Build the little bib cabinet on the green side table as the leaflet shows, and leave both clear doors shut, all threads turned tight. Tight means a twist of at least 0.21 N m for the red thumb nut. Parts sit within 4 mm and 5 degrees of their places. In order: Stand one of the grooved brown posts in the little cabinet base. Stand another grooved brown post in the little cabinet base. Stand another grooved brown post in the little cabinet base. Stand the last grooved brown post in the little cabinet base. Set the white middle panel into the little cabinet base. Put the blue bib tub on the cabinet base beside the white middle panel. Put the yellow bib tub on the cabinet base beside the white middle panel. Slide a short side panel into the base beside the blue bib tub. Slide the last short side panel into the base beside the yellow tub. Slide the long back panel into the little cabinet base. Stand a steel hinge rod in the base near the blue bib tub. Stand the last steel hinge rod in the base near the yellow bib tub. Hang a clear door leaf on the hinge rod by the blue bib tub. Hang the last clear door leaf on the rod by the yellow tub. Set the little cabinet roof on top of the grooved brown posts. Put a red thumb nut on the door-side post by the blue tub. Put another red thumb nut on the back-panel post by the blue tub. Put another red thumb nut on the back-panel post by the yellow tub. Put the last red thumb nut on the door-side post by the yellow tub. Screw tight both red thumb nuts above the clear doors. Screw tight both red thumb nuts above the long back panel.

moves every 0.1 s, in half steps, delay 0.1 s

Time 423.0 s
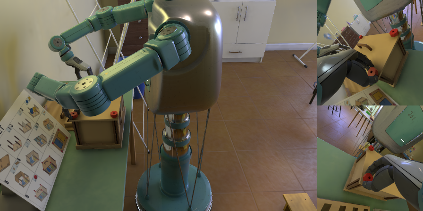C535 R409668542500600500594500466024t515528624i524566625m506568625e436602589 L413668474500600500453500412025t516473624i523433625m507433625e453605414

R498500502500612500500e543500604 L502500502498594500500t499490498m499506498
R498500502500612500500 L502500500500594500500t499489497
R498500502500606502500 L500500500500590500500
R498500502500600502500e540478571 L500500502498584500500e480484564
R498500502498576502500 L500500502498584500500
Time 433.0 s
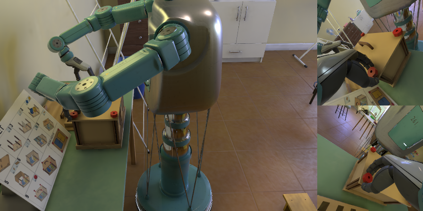C535 R408668542501600499600499493034t515523624i524573625m507572625e434601582 L413668474500600500476500403036t515479624i524428625m506427625e457605409

Rt500498500i500499500m500501500 L500500502
Rm500501500
Rm500501500
R500500500500498500500
R502500500500490500500 L500502502500498500500
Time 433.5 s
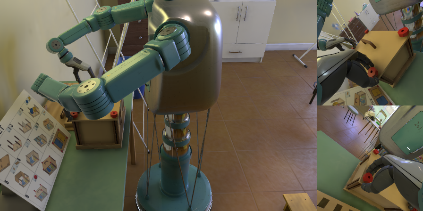C535 R408668542501600500600499495036t515522624i524572625m506573625e434601582 L413668475500600500478500402036t515479624i524428625m506428625e458605408

R504502501500482500500t500501500i500499500m500499500 L499502504500494500500t500499500i500502500m500501500
Rt500504500i500496500m500495500 Lt500495500i500505500m500505500
L500500500500502500500i500505500
R500500500500502500500t500504500i500496500m500495500 Lt500495500i500506500m500505500
Rt500503500i500496500m500496500 Lt500499500i500501500m500501500
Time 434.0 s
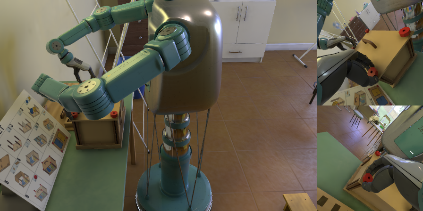C535 R409668542501600500600500503028t515525624i524568625m506568625e434601581 L413668475500600500479500402027t516475625i524432626m506432625e458605408

Rt500499500i500501500m500499500 Lt500495499i499503499m500502499
R500500500500504500500t500504499i499499500m500498499 L500500500500504500500t500490497i499504498m500503498
R500500500500532500500t501510498i499497499m500496498 L500500500500532500500t500489497i499505498m500504498
R500500502500570500500t501511498i499496499m500495498 L500500500500566500500t500489497i499506499m500505499e461496553
R500500502500592500500t501509498 L500498502500588500500
